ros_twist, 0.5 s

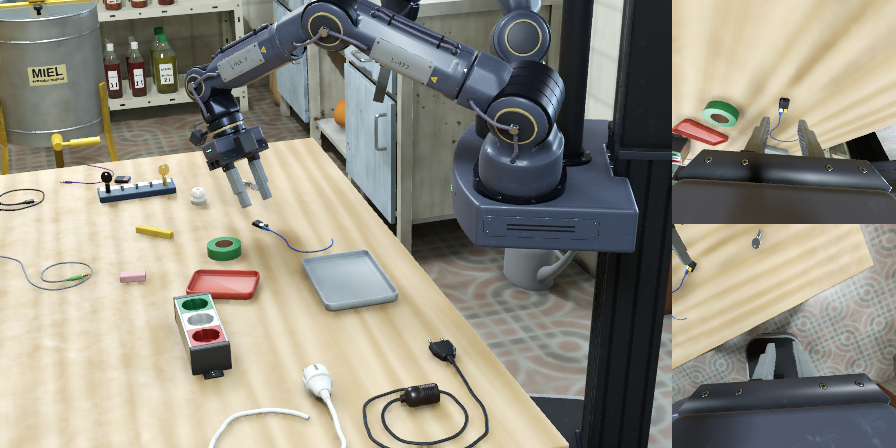R 329 -121 182, 23 2 -97, 5 -100 -1, 24. L 533 121 56, -40 29 -87, -59 -81 0, 40. Base. Camera 131 1807 787, 14 -90 -42, -99 -14 -2

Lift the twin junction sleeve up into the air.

right_twist: {linear: {x: 0.001, y: 0.012, z: 0.000}, angular: {x: 0.01, y: -0.01, z: 0.00}}
right_gripper: {position: 0.024}
left_twist: {linear: {x: 0.000, y: 0.004, z: -0.015}, angular: {x: 0.00, y: 0.01, z: -0.01}}
left_gripper: {position: 0.040}
cmd_vel: {linear: {x: 0.000, y: 0.000}, angular: {z: 0.000}}
